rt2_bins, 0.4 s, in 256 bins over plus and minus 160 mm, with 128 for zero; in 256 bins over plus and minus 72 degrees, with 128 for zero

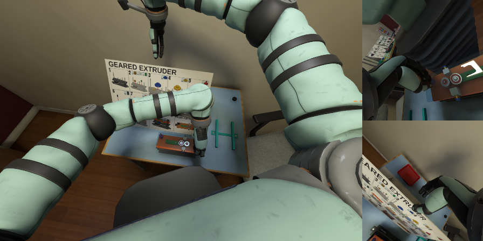R 571 -77 296, -46 20 -87, 80 -34 -50, 30, tips 12 18 104, 18 60 105, 3 61 105. L 245 -138 120, 0 0 -100, 100 -9 0, 18, tips 12 -23 104, 20 -53 105, 5 -53 105. Base. Head -17 55. Camera 126 -22 611, 44 -17 -88, -29 -96 4

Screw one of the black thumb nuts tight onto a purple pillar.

0 128 128 128 128 128 128 160 128 128 128 128 128 128 128 128 128 128 129 128 127 128 109 248 128 128 128 128 128 128 128 128 128 128 128 128 128 128
